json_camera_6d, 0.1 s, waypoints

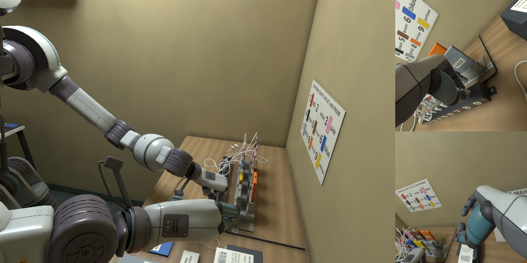R 30 162 478, 35 20 92, 93 0 -36, 9, tips 24 37 133, 26 79 135, 9 55 93. L 81 268 916, 16 70 69, -99 10 12, 0, tips 20 -45 153, 25 -67 156, 9 -56 79. Base. Camera 718, 2 -90 -44
{"right": {"position": [0.030, 0.162, 0.478], "rotation": [0.072, -0.980, 0.184, 0.935, 0.002, -0.355], "gripper": 0.009, "thumb": [0.024, 0.037, 0.133], "index": [0.026, 0.079, 0.135], "middle": [0.009, 0.055, 0.093]}, "left": {"position": [0.081, 0.268, 0.916], "rotation": [-0.013, 0.704, -0.710, -0.988, 0.102, 0.119], "gripper": 0.000, "thumb": [0.020, -0.045, 0.153], "index": [0.025, -0.067, 0.156], "middle": [0.009, -0.056, 0.079]}, "base": [0.000, 0.000, 0.000]}

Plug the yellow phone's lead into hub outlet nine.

{"right": {"position": [0.030, 0.162, 0.478], "rotation": [0.072, -0.980, 0.184, 0.935, 0.002, -0.355], "gripper": 0.010, "thumb": [0.024, 0.036, 0.133], "index": [0.026, 0.079, 0.135], "middle": [0.009, 0.054, 0.092]}, "left": {"position": [0.081, 0.271, 0.914], "rotation": [-0.003, 0.767, -0.642, -0.983, 0.116, 0.144], "gripper": 0.000, "thumb": [0.023, -0.059, 0.148], "index": [0.027, -0.050, 0.150], "middle": [0.009, -0.055, 0.079]}, "base": [0.000, 0.001, 0.001]}
